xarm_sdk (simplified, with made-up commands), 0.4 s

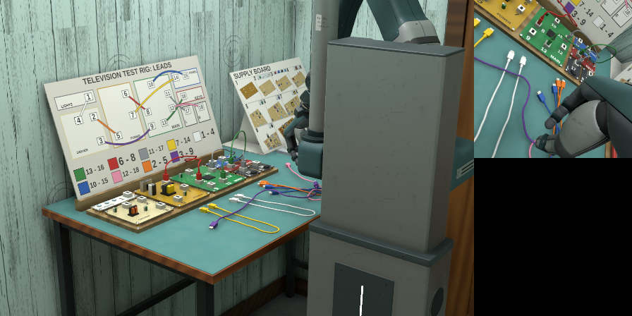R 196 388 127, 0 -25 -97, 24 94 -24, 4, tips 15 33 125, 15 61 126, 7 43 74. Base. Camera -1254 -556 698, 74 60 -31, 63 -78 0
arm.set_servo_cartesian([196.0, 387.8, 127.3, -165.8, 3.2, 166.7])
arm.set_gripper_position(36)
arm.move_thumb(15.0, 33.0, 124.9)
arm.move_index(15.5, 60.7, 125.7)
arm.move_middle(6.7, 43.5, 73.9)
base.move(0.0, 0.0, 0.0)

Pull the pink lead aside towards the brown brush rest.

arm.set_servo_cartesian([196.1, 387.7, 127.5, -165.9, 3.1, 166.7])
arm.move_thumb(14.8, 33.1, 124.9)
arm.move_index(15.4, 60.9, 125.8)
arm.move_middle(6.6, 43.8, 73.3)
base.move(73.8, 0.2, 0.2)
